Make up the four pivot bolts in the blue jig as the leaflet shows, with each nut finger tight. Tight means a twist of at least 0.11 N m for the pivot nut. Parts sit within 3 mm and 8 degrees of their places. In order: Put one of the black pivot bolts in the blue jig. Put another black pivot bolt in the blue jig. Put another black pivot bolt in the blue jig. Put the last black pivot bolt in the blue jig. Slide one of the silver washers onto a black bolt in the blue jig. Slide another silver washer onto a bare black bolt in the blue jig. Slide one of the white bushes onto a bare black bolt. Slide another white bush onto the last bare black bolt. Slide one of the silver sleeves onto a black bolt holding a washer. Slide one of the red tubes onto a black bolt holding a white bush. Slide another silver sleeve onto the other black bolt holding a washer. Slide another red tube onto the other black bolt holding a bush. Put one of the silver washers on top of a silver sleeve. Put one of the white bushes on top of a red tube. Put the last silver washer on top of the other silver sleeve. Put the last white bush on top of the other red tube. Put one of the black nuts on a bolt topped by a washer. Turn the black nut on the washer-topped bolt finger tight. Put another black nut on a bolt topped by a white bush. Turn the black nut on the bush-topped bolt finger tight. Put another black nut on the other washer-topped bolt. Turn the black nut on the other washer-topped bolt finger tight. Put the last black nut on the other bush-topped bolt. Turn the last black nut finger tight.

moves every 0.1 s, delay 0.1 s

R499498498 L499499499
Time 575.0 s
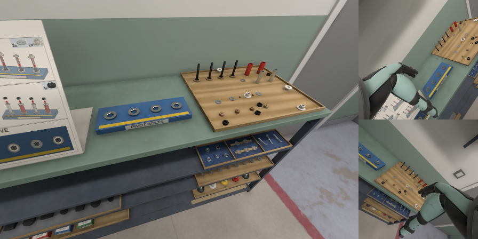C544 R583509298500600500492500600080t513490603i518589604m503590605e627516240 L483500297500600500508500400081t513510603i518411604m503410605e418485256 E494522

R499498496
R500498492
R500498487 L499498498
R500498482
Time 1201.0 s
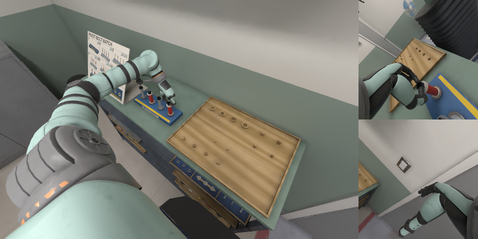C551 R627519247500600500565500576080t513490603i518589604m503590605e611518169 L483622378500600500427500568006t515474590i515449591m506462552e423571340 E540547

hold
Lt500496498i501504498
Lt500499500i500501500
Lt500501500i500499500
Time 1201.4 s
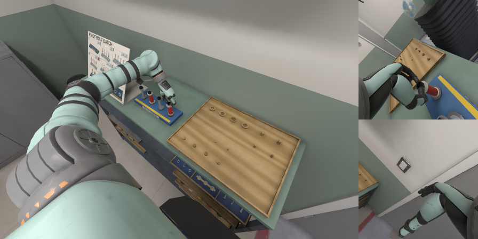C551 R627519247500600500565500576080t513490603i518589604m503590605e611518169 L483622378500600500427500568007t515475590i515449591m506462552e423571340 E540547

Lt500502500i500498500
Lt500503500i500498500
Lt500503500i500497500
hold
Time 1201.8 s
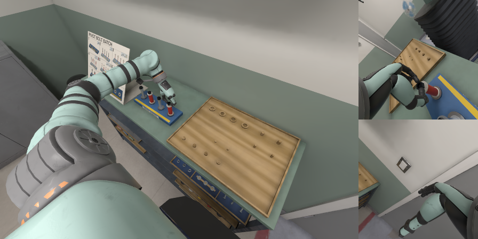C551 R627519247500600500565500576080t513490603i518589604m503590605e611518169 L483622378500600500427500568011t515478591i515446591m506462552e423571340 E540547

hold
L500499499500491500500i499498500m500501504
L500499499500470500500t499500500m500502506
L499498499500453500500m500501507
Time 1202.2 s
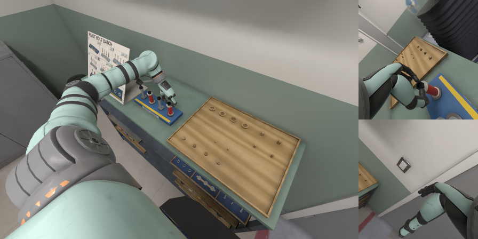C551 R627519247500600500565500576080t513490603i518589604m503590605e611518169 L483623378499600500414499551012t515479591i514444591m506463555e418570337 E540547

L498498499500446500500m500500506
L498498499500447500500
L499498500501450499500m500500503
L500499500501452499500
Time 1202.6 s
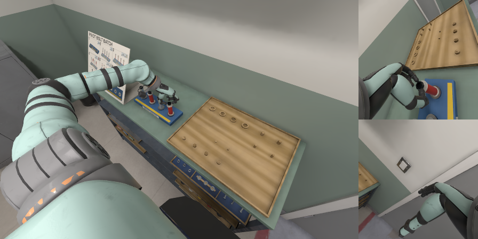C551 R627519247500600500565500576080t513490603i518589604m503590605e611518169 L483622379498600499404498473012t514479591i514443591m506463561e406559331 E540547

L501499498500455499500e495483497
L501498498501457499500e495507495
L499498499501454500500
L498498500501449500500
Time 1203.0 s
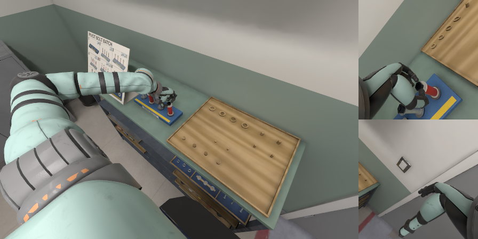C551 R627519247500600500565500576080t513490603i518589604m503590605e611518169 L483623378499600498443498418012t514479591i514443591m506464562e405559330 E540547

L499497500502459499500
L500497500502480500500
hold
hold
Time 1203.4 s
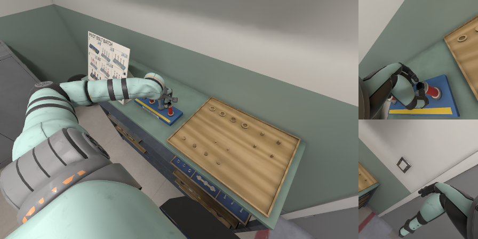C551 R627519247500600500565500576080t513490603i518589604m503590605e611518169 L483622379500600499478499402012t514479591i514443591m506464562e408565331 E540547

hold
Lt500495500i500505500
hold
Li501505500
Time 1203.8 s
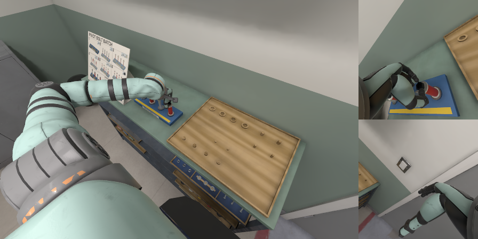C551 R627519247500600500565500576080t513490603i518589604m503590605e611518169 L483622379500600500478500402008t514476591i515447592m506464562e408565331 E540547

Li501505500
Lt500501499i500501499
Lt500498498i500503498m500500498
Lt501495497i501505497m500500497
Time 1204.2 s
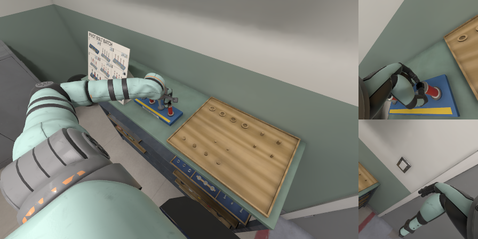C551 R627519247500600500565500576080t513490603i518589604m503590605e611518169 L483622379500600499478499402007t514475590i515449591m506464561e408565331 E540547

hold
L500498499500512500500t501493498i501507498m500500497
L500499499500535500500m500500497
L500500499500548500500i501507497e490475495
L500499499500548499500m500500497
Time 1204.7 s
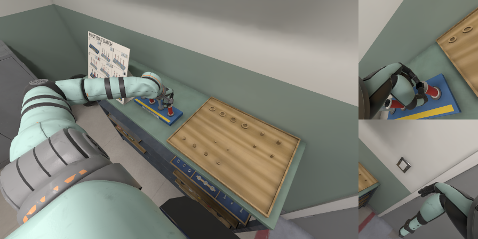C551 R627519247500600500565500576080t513490603i518589604m503590605e611518169 L483623378499600499446499416006t515475590i515449592m506463558e404558330 E540547

L499499500500546499500e500491501
L499499501500546500500
L500499500500547500500m500500498
L501499499499550499500
